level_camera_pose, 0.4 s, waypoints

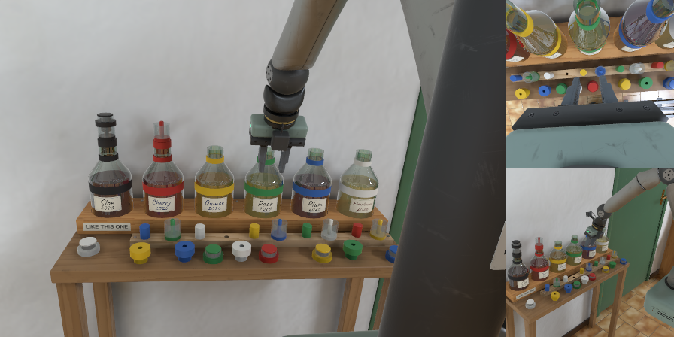R 58 280 764, -4 94 34, 99 0 11, 34. Base. Camera 1228, 2 35 94, 100 -6 0
R515570441496594534599500511034 B500500500

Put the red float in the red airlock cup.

R550584445496594534599500510034
